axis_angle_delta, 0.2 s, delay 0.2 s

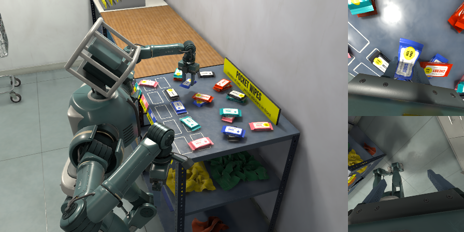R 278 -333 250, -1 0 -100, -9 -100 0, 110. L 345 620 77, 1 0 -100, 87 -50 1, 41. Base. Camera 355 -1083 1065, -4 81 -58, 100 6 1

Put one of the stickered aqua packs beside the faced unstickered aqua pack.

right position: 0.0 0.0 0.0; rotation: -0.41 -0.65 0.64 0.2
left position: -4.6 -6.5 0.0; rotation: -0.01 0.00 -1.00 46.2; gripper: 4.2
base: 0.0 0.0 0.0
